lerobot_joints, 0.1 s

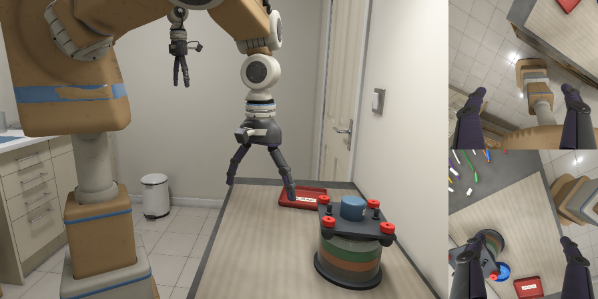R joints 116 63 -131 110 -70 5 13, 329 -434 237, -1 0 -100, -50 86 0, 126, tips 0 -74 146, 0 74 147. L joints 128 13 -95 105 -84 36 -88, 327 117 444, 0 0 -100, 0 -100 0, 126, tips 0 75 146, 0 -74 147. Torso joints 670. Base. Camera 34 -915 467, 40 88 -25, 91 -41 -2
{"right_j1.pos": 115.5, "right_j2.pos": 63.4, "right_j3.pos": -130.7, "right_j4.pos": 109.9, "right_j5.pos": -69.9, "right_j6.pos": 4.6, "right_j7.pos": 13.1, "right_grip.pos": 100, "right_thumb_x.pos": 0.0, "right_thumb_y.pos": -74.4, "right_thumb_z.pos": 146.1, "right_index_x.pos": 0.0, "right_index_y.pos": 73.7, "right_index_z.pos": 146.7, "left_j1.pos": 127.6, "left_j2.pos": 13.2, "left_j3.pos": -95.2, "left_j4.pos": 105.0, "left_j5.pos": -83.5, "left_j6.pos": 36.1, "left_j7.pos": -87.8, "left_grip.pos": 100, "left_thumb_x.pos": 0.0, "left_thumb_y.pos": 74.6, "left_thumb_z.pos": 146.0, "left_index_x.pos": 0.0, "left_index_y.pos": -74.0, "left_index_z.pos": 146.6, "t1.pos": 670.0, "forward.pos": 0.0, "left.pos": 0.0, "turn_left.pos": 0.0}

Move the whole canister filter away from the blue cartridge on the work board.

{"right_j1.pos": 115.6, "right_j2.pos": 63.5, "right_j3.pos": -130.7, "right_j4.pos": 110.0, "right_j5.pos": -69.9, "right_j6.pos": 4.5, "right_j7.pos": 13.1, "right_grip.pos": 100, "right_thumb_x.pos": 0.0, "right_thumb_y.pos": -74.4, "right_thumb_z.pos": 146.1, "right_index_x.pos": 0.0, "right_index_y.pos": 73.6, "right_index_z.pos": 146.7, "left_j1.pos": 127.6, "left_j2.pos": 13.2, "left_j3.pos": -95.2, "left_j4.pos": 105.0, "left_j5.pos": -83.6, "left_j6.pos": 36.1, "left_j7.pos": -87.8, "left_grip.pos": 100, "left_thumb_x.pos": 0.0, "left_thumb_y.pos": 74.6, "left_thumb_z.pos": 146.0, "left_index_x.pos": 0.0, "left_index_y.pos": -74.0, "left_index_z.pos": 146.6, "t1.pos": 670.0, "forward.pos": 6.4, "left.pos": -3.4, "turn_left.pos": 6.0}
